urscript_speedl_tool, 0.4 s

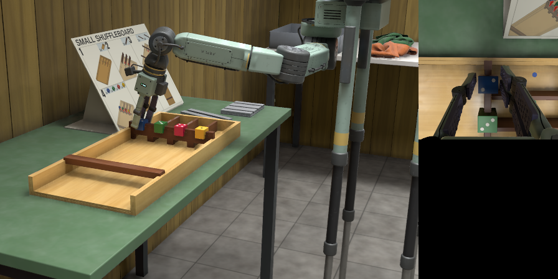R -194 471 1692, -28 95 12, 39 0 92, 41. Base. Camera 543, 0 30 95, 100 -1 0

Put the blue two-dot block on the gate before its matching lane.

speedl(in_tool([0.050, -0.001, -0.158, 0.01, 0.09, 0.00]), a=5)
rq_move(75)
set_base([0.000, 0.000, 0.000])
